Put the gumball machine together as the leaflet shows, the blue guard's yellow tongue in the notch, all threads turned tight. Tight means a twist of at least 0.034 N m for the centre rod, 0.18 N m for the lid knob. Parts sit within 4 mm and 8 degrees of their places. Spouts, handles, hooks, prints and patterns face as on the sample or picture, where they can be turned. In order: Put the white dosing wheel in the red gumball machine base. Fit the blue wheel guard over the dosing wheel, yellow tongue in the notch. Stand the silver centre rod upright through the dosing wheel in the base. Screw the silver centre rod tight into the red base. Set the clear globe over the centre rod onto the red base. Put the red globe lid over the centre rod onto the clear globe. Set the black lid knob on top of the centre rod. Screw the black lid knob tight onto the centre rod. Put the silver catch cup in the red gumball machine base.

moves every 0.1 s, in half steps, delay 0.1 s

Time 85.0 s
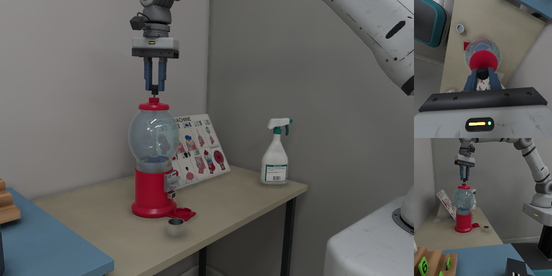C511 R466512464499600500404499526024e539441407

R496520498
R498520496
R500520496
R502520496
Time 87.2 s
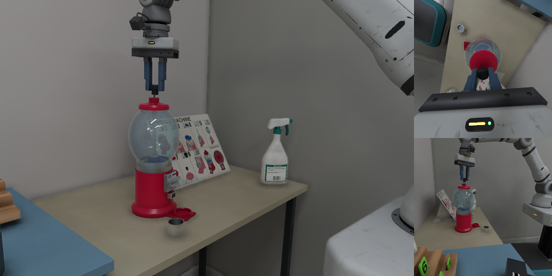C511 R466512464500600500404500526024e539441407

hold
R500508498
R500506496
R498506498
R498508498
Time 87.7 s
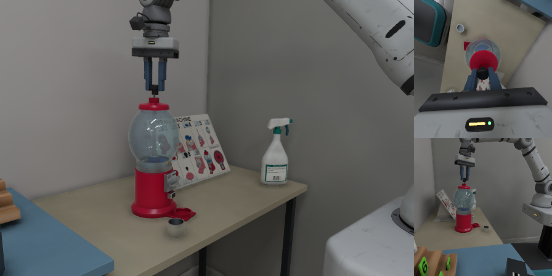C511 R467512464500600501404499526024e539440406

R496508500
R498508502
hold
R498506502
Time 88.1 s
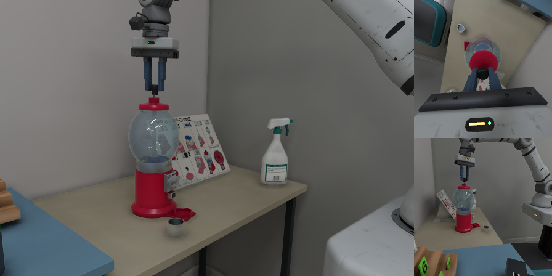C511 R466512464500600500404500526024e539441407

R500506504
R502508504
R502506502
R502502500
